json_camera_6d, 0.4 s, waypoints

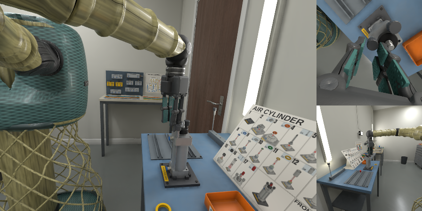R 47 45 509, -5 97 22, 67 20 -71, 26. Base. Camera 376, 6 -97 -22
{"arm": {"position": [0.047, 0.045, 0.509], "rotation": [0.739, -0.108, 0.665, 0.672, 0.199, -0.714], "gripper": 0.026}, "base": [0.000, 0.000, 0.000]}

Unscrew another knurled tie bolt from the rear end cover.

{"arm": {"position": [0.043, 0.044, 0.515], "rotation": [0.922, -0.033, 0.386, 0.383, 0.225, -0.896], "gripper": 0.026}, "base": [0.000, 0.000, 0.000]}
